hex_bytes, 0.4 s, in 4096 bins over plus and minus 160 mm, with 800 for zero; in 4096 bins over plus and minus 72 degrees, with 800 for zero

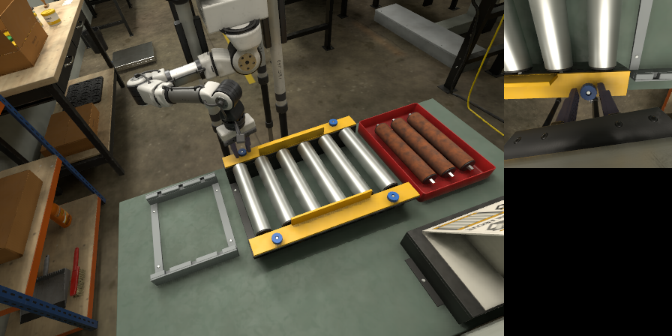R -130 655 630, 1 100 0, -88 1 -47, 35. Base. Camera 768, -11 76 64, 99 15 0

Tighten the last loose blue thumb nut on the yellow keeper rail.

7FD8047FB8008009D3DE1800800800
